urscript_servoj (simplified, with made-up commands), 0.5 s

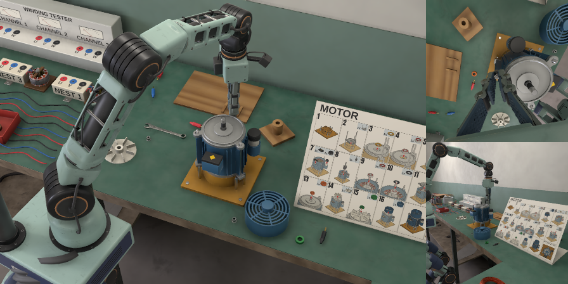R joints 44 27 35 89 -16 69 46, 514 -157 204, 0 0 -100, -79 -61 0, 9. Torso joints 295. Camera -557 -752 1358, 58 36 -73, 51 -86 -2
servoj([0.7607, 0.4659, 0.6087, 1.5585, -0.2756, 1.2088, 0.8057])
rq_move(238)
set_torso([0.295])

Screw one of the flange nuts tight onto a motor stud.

servoj([0.5860, 0.4223, 0.3658, 1.5625, -0.1607, 1.1894, 1.8913])
rq_move(254)
